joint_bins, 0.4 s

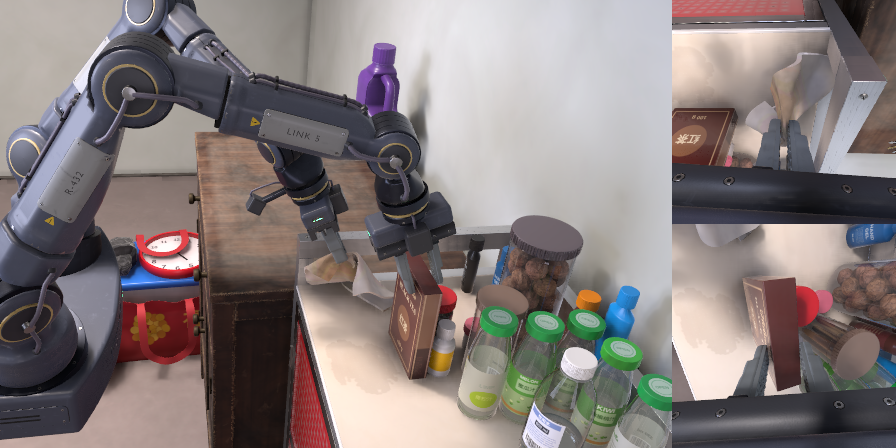R joints -29 37 -42 71 6 57 82, 620 -240 159, 34 -1 -94, 94 1 34, 31. L joints -32 45 10 83 -48 52 59, 539 -76 100, 44 -5 -90, 11 99 0, 7. Torso joints 524. Camera 282 -980 716, 23 83 -51, 97 -21 9

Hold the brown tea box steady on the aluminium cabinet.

128 128 128 128 128 128 128 67 127 129 127 128 127 127 131 11 128
